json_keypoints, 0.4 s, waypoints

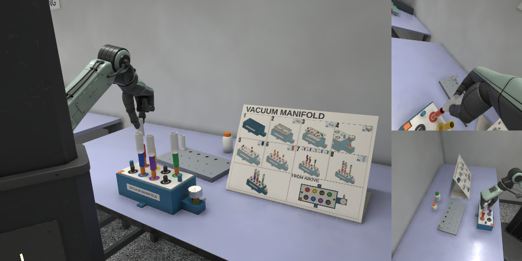R 339 -331 247, 5 -5 -100, 77 -64 7, 8, tips 19 37 148, 21 75 149, 8 54 76, -13 52 67. Base. Camera -722 -107 545, 88 -35 -31, -39 -92 -6
{"arm": {"points": [332.9, -326.0, 366.4, 328.6, -322.4, 245.7, 350.3, -340.5, 247.7], "thumb": [19.3, 37.1, 148.0], "index": [20.9, 74.7, 149.2], "middle": [8.3, 54.3, 75.8], "ring": [-13.4, 51.6, 67.3]}, "base": [0.0, 0.0, 0.000]}

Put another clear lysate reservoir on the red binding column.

{"arm": {"points": [333.1, -327.1, 360.4, 331.5, -325.1, 240.0, 346.9, -337.9, 241.3], "thumb": [20.6, 52.1, 143.9], "index": [22.9, 60.4, 144.8], "middle": [8.3, 53.5, 76.5], "ring": [-13.3, 50.7, 67.8]}, "base": [0.1, 0.0, 0.000]}
